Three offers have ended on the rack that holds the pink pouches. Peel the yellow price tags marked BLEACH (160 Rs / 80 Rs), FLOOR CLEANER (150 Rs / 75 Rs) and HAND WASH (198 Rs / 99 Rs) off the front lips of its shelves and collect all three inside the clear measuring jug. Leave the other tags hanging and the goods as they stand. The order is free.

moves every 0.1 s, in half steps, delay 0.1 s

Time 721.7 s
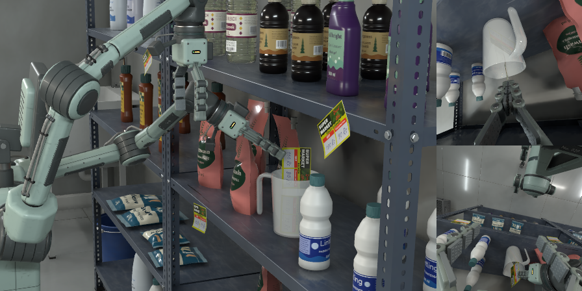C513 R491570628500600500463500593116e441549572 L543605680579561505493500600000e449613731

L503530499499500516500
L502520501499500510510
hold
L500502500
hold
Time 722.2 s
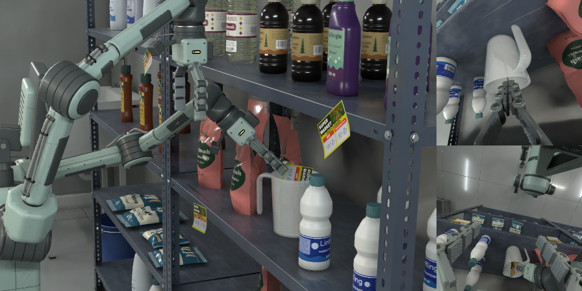C513 R491570628500600500463500593116e441549572 L544611680572570505493500600000e450614729

hold
hold
hold
hold
L490494499500500494514
L478486497502500488500
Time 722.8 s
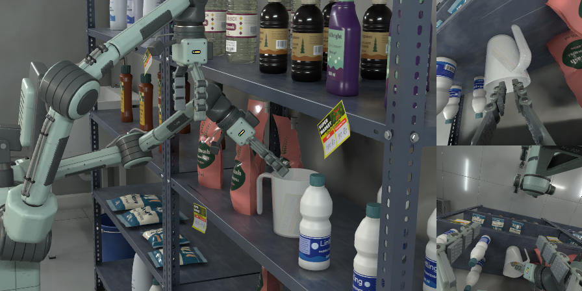C513 R492570628500600500463500593116e441549572 L543611680572569505493500600016e449614730

L457478497502500480500
L437472492502500469500
L416470492502500461500e470526562
L402472492502502454500e468536561
L399490501498508455500
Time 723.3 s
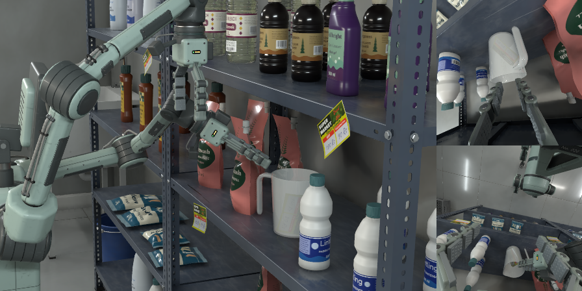C513 R491570628500600500463500593116e441549572 L527604678589546506493500600030e443620744

L403512513492516460500
L416540532486528464500
L426560546481536469500
L439570552479538474500
L447570552480538477500
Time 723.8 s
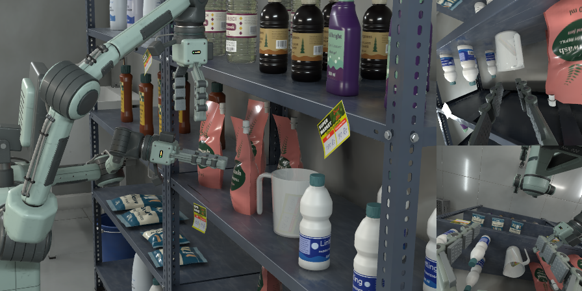C513 R492570628500600500463500593116e441549572 L503613685598511481517511598030e412646770

L457564549483532480500
L465554543486522485500
L474546536485516487500e395542506
L476544534485514489500e411558490
L477548539485512489500e417568477
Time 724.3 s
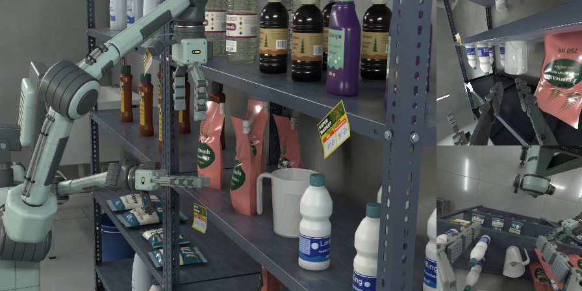C513 R491570628500600500463500593116e441549572 L493627696591492460541519589030e380658777

L478550541483508488500e422568469
L478550541483506488500e428562462
L478552543481506488500
L473568557473506485500e431540465
L467584569468508481500e438518476
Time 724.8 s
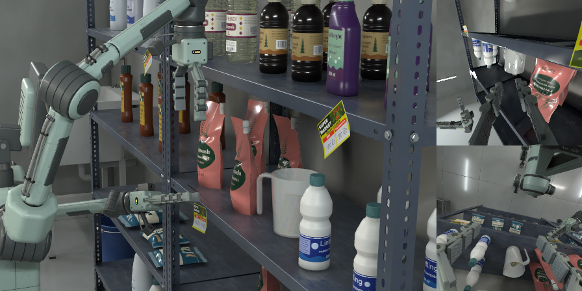C513 R491570628500600500463500593116e441549572 L486642708585473454553529580030e355675768

L469588578463510478500e468498494
L472590579462510475500e503502499
L481592578461512471500e534532486
L489590574461516464500e564558472
L499584569464518463500e589572459
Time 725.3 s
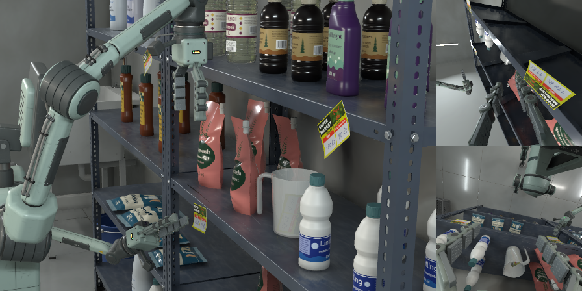C513 R491570628500600500463500593116e441549572 L478666729569439460569539561030e357680764

L510578566467518464500e609564455
L521562557475514473500e608546457
L527544547485510482500
L528526532492506491500
L523512520497502497500
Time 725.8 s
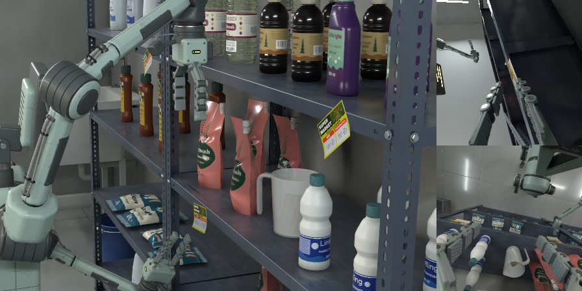C513 R491570628500600500463500593116e441549572 L480684745546417469585531543030e381692754

L515502511
hold
hold
hold
L508490496
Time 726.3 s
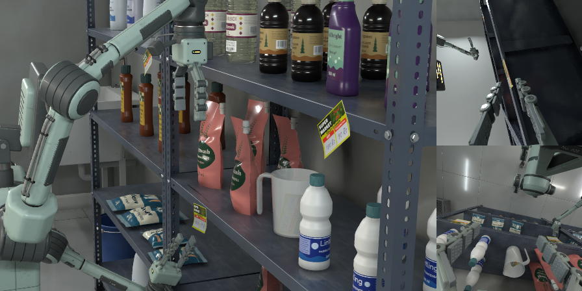C513 R491570628500600500463500593116e441549572 L483685747545416469586530542030e384692753

L514480494e507488511
L521470492e511482518
L525466489e510484516
L518470489
L511478493
